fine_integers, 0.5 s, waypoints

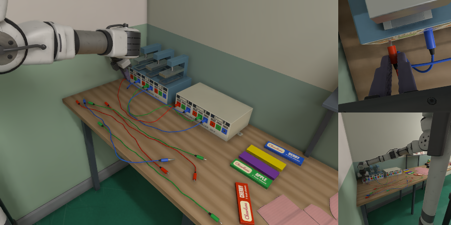R 814 354 54, 36 -2 -93, -3 -100 1, 10. Base. Camera 152 -550 631, 61 55 -58, 70 -71 6
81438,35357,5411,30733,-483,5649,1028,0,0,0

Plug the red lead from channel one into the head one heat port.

80877,36209,5411,30697,-569,6351,0,-10,-5,1
